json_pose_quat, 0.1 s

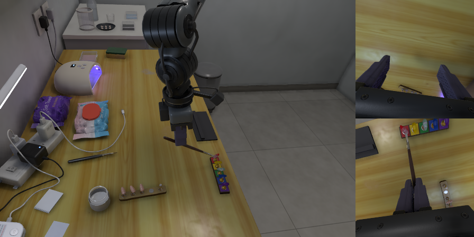R 405 -235 106, -11 0 -99, 4 100 0, 7. L 434 167 116, 12 0 -99, 0 100 0, 94. Base. Camera 512 207 540, -16 -76 -63, -99 16 7
{"right": {"position": [0.405, -0.235, 0.106], "rotation": [0.055, -0.018, -0.998, 0.000], "gripper": 0.007}, "left": {"position": [0.434, 0.167, 0.116], "rotation": [0.060, 0.000, 0.998, 0.001], "gripper": 0.094}, "base": [0.000, 0.000, 0.000]}

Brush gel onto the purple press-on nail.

{"right": {"position": [0.404, -0.234, 0.109], "rotation": [0.049, -0.018, -0.999, -0.001]}}
